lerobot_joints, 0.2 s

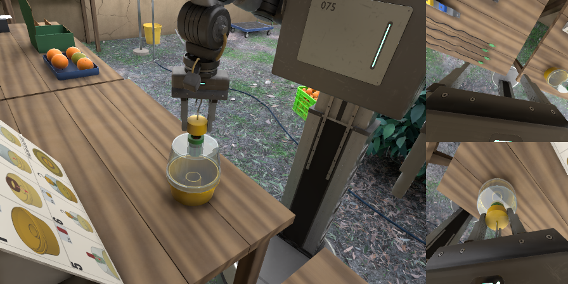R joints 112 21 -108 116 -72 14 137, 465 -144 1015, 0 0 -100, 73 -69 0, 43. L joints 134 26 -130 88 -74 39 143, 560 294 1159, 0 0 -100, 0 -100 0, 110. Torso joints 745. Base. Camera 864 226 1340, -65 -52 -56, -67 74 9
{"right_j1.pos": 112.5, "right_j2.pos": 21.2, "right_j3.pos": -108.4, "right_j4.pos": 115.6, "right_j5.pos": -71.9, "right_j6.pos": 14.4, "right_j7.pos": 136.8, "right_grip.pos": 39, "left_j1.pos": 133.6, "left_j2.pos": 26.3, "left_j3.pos": -129.9, "left_j4.pos": 88.0, "left_j5.pos": -74.5, "left_j6.pos": 38.8, "left_j7.pos": 143.2, "left_grip.pos": 100, "t1.pos": 744.8, "forward.pos": 0.0, "left.pos": 0.0, "turn_left.pos": 0.0}

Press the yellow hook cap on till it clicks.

{"right_j1.pos": 112.5, "right_j2.pos": 21.3, "right_j3.pos": -108.4, "right_j4.pos": 115.7, "right_j5.pos": -71.9, "right_j6.pos": 14.4, "right_j7.pos": 136.8, "right_grip.pos": 30, "left_j1.pos": 133.6, "left_j2.pos": 26.3, "left_j3.pos": -129.9, "left_j4.pos": 88.0, "left_j5.pos": -74.5, "left_j6.pos": 38.8, "left_j7.pos": 143.2, "left_grip.pos": 100, "t1.pos": 744.8, "forward.pos": 0.0, "left.pos": 0.0, "turn_left.pos": 0.0}
